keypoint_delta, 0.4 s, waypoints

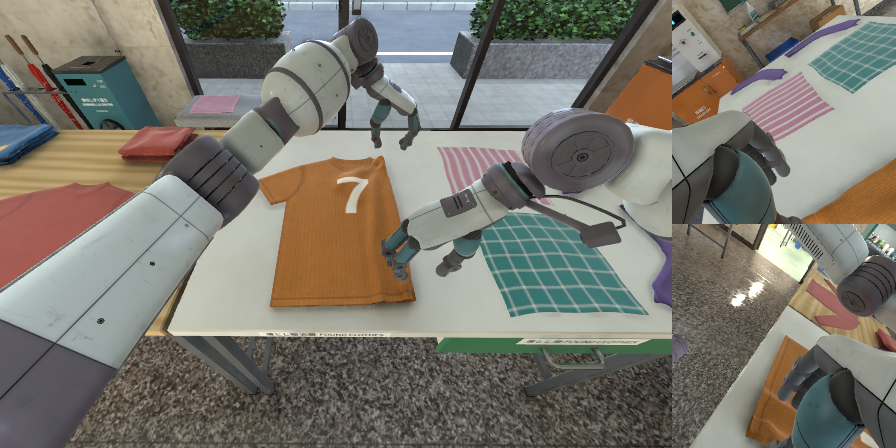R 149 383 242, 0 100 0, -100 0 0, 50, tips 21 22 154, 30 93 155, 6 93 154. L 155 385 654, 0 100 0, -100 0 1, 50, tips 22 -23 153, 30 -93 154, 6 -93 155. Base. Head 0 48. Camera 1274, 0 74 67, 100 0 0

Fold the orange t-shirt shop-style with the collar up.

R352501499504500499495500499t500500500i500500500m500500500 L348501499498501500507499500t500501500i500500500m500499500 B500500500
